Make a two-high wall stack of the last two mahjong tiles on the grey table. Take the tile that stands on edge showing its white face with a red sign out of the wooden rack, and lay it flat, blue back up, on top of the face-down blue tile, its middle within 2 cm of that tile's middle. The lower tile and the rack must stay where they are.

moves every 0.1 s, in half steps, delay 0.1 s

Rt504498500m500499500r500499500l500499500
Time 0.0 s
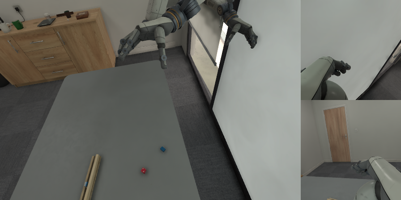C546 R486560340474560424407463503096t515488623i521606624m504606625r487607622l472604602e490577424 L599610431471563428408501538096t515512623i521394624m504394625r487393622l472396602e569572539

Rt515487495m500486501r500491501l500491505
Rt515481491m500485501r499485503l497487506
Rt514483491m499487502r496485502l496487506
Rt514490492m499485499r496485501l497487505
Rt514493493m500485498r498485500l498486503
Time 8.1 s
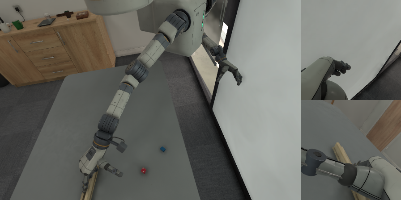C546 R429653294494597477432479430057t622501532i521606624m505541564r490538558l479538554e471603386 L599673431471563428408501538096t515512623i521394624m504394625r487393622l472396602e569634539

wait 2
R499502504
R499502508
R500502516
R499500522
R500500530
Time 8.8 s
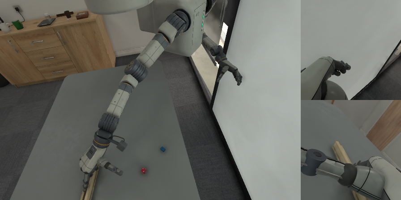C546 R429653296494597477432479430057t622501532i521606624m505541564r490538558l479538554e468605390 L599673431471563428408501538096t515512623i521394624m504394625r487393622l472396602e569634539

R501500538
R501500542
R501500542
R501500542
R501500540
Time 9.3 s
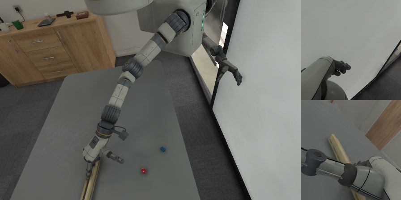C546 R429653306493597477432479430057t622501532i521606624m505541564r490538558l479538554e464609401 L599673431471563428408501538096t515512623i521394624m504394625r487393622l472396602e569634539

R500500536
R500500530
R501500522
R502500514
R500498504
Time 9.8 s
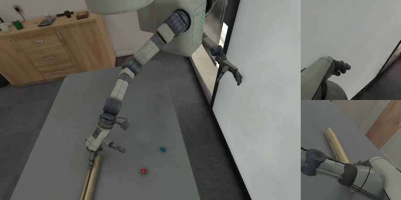C546 R429653315493597477432479430057t622501532i521606624m505541564r490538558l479538554e461612411 L599673431471563428408501538096t515512623i521394624m504394625r487393622l472396602e569634539

R499490494
R499476488
R499462488
R497456494
R500460498
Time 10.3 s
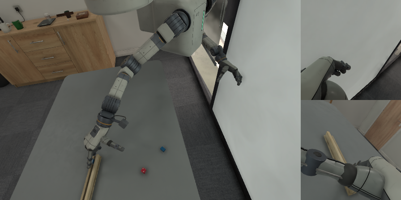C546 R429648314494597477432479430057t622501532i521606624m505541564r490538558l479538554e461610410 L599673431471563428408501538096t515512623i521394624m504394625r487393622l472396602e569634539

R500476500
R500492500
hold
hold
Rt499498504
Rt490489531i498500500m500500502r500500501
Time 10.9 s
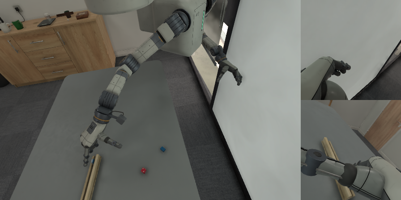C546 R429642313493597477432479430057t622501532i521606624m505541564r490538558l479538554e460608409 L599673431471563428408501538096t515512623i521394624m504394625r487393622l472396602e569634539

Rt469482559i496500500m501501505r500500502l500500501
Rt442483572i495500500m501501508r500500503
Rt415495560i496500500r500502506l500501504
Rt427504535m500502505
Rm500502503
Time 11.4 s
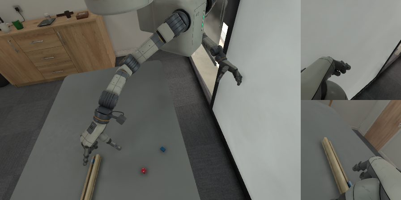C546 R429643313493597477432479430077t550481616i516605624m506542571r490539563l479538557e460608409 L599673431471563428408501538096t515512623i521394624m504394625r487393622l472396602e569634539

hold
Rt490502500r500500501l500501501
R500498500502498502500t493513502i500483502
R498496498504494503500m500500501
R496494497505490505500t499515501i500485501e499496494
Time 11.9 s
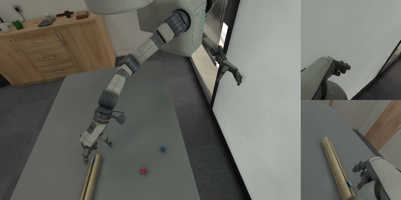C546 R429642313493597478433479429061t516493624i515596626m506543574r490540566l479539559e459608409 L599673431471563428408501538096t515512623i521394624m504394625r487393622l472396602e569634539

R495494495507486507500t500510500i500490500e505504491
R495492495509482509500t500509500i500490500
R493492495509480509500t500511500i500489500e501494490
R491492495509478511500t500511500i500490500e504498487
R493494495509478511500t500509500i500495500e504498487
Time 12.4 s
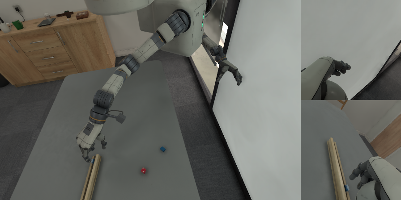C546 R427641312488598484446481418034t515511625i515578626m506543575r490540566l479539559e460607407 L599673431471563428408501538096t515512623i521394624m504394625r487393622l472396602e569634539

R493494495511478511500t500500499i500496499
R494496497511480511500t500511498i501485497m500500498r500501499l500500499
R493496495509478511500t500503500i500499500m500501500r500501500l500499500e502494486
R493496495509478511500t500501500i500502500m500501500r500500501
R494498497511478511500t500499501i499507501m500500501r500500501
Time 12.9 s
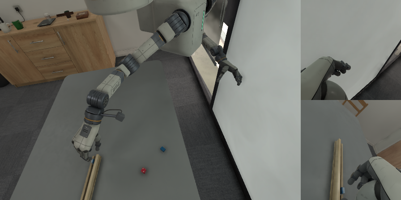C546 R425639311481598491466484407020t515521624i516568625m506544574r490541565l478539559e460605404 L599673431471563428408501538096t515512623i521394624m504394625r487393622l472396602e569634539

R494498497511480511500l501500500
R494500497509480511500
R496500497509478511500e504494485
R496504497511478511500e512502482
R498504496511478511500
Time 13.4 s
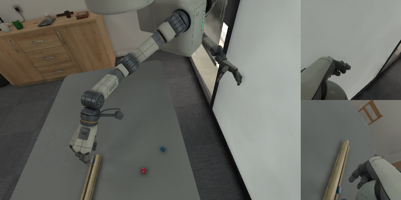C546 R423639311472596496487492401023t515520625i515573625m506544574r490540566l479539559e460602400 L599673431471563428408501538096t515512623i521394624m504394625r487393622l472396602e569634539

R498506498509480511500
R498504498507482509500
R500504498507486507500
R500504500504492503500
R498504500502496502500
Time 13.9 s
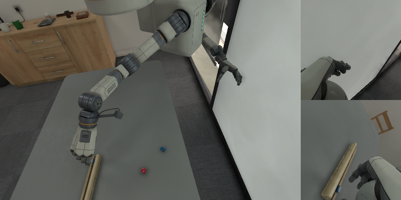C546 R423640310465594498504499400023t515520625i515573625m506544574r490540566l479539559e462600397 L599673431471563428408501538096t515512623i521394624m504394625r487393622l472396602e569634539

R500502500
hold
hold
hold
R498508498t500506500i500496500
R496518497
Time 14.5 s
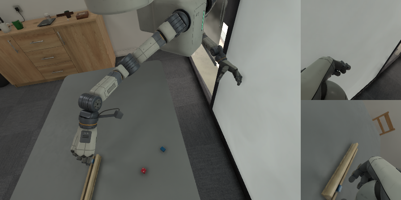C546 R423640310464593498505500400023t515520625i515573625m506544574r490540566l479539559e462600397 L599673431471563428408501538096t515512623i521394624m504394625r487393622l472396602e569634539

R493524495t500506500i500495500
R493524493t500505500i500495500
R497524494t500505500
R498522498t500505500i500495500
R498518500t500505500i500495500
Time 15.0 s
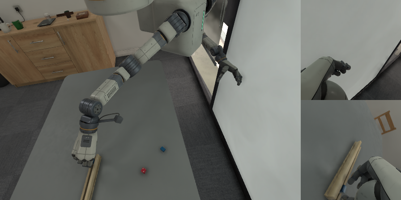C546 R421646309464593498505500400011t515529625i515566625m506543574r490540566l479539559e464601394 L599673431471563428408501538096t515512623i521394624m504394625r487393622l472396602e569634539

R500514500t500505500i500495500
Rt499505500i500495500
Rt499505500i500495500
Rt500504499i500496499
Rt501507497i501492497m500500497r500500497l500501498
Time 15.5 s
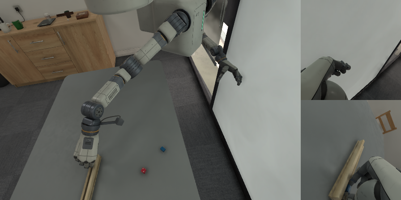C546 R421649308464593498505500400003t515534625i515561626m506543574r490540566l479539559e464601393 L599673431471563428408501538096t515512623i521394624m504394625r487393622l472396602e569634539

Rl500500497
Rt501510497i501491497m500500497r500500497
Ri501492498m500500497r500500497l501500498
Rm500500497r500500497l501501498
R500494500
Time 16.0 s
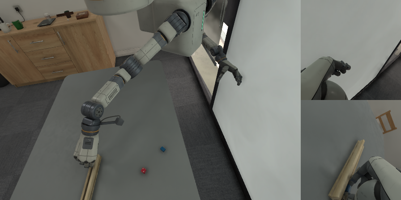C546 R421649309464593498505500400002t515535624i516560625m506544571r490540563l479539556e464601393 L599673431471563428408501538096t515512623i521394624m504394625r487393622l472396602e569634539

R500486500t501509498i501491498m500500497r500500497l500500498
R500472500t501508498i501492498m500500497l500500498
R500458500500502496500t501506499i501494499r500501498l500501499
R500456502497508488500i501494498m500500499r500502500l500501500
R502464504492512483500m500500501r500501501
